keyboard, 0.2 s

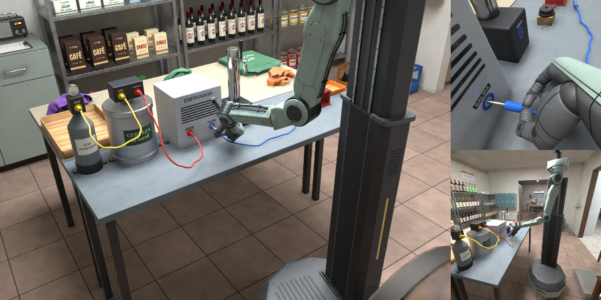R -55 910 1694, -53 76 37, 76 25 59, 0, tips 21 42 129, 25 64 131, 8 54 76, -13 52 67. Base. Camera 947, -2 50 87, 100 4 0

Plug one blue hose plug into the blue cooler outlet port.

> a3 r11 s6 k4 e1 l3 thumb 0 2 -1 index 1 -2 0
